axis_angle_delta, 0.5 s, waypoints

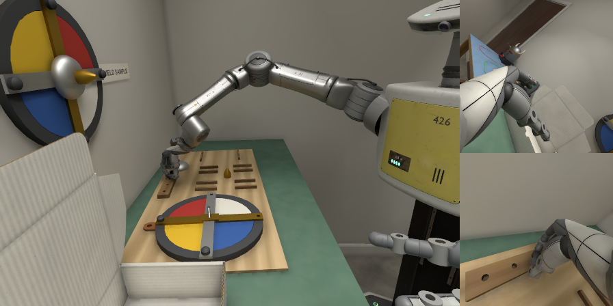R 726 -498 35, 23 8 -97, 47 -88 4, 7, tips 17 33 122, 19 67 123, 7 47 72, -11 45 65. L 538 296 249, 81 -59 2, -58 -81 -9, 104, tips 9 10 133, 25 -112 135, 6 -113 135, -11 -113 131. Base. Camera 747 447 452, -26 -90 -34, -96 29 -4

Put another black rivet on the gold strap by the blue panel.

right position: -1.0 1.7 4.0; rotation: 0.38 -0.92 0.14 0.5; gripper: 0.0; thumb: 0.0 0.4 -0.1; index: 0.0 -0.2 -0.2; middle: 0.0 0.0 0.0; ring: 0.0 0.0 0.0
left position: 0.0 0.0 0.0
base: 0.0 0.0 0.0
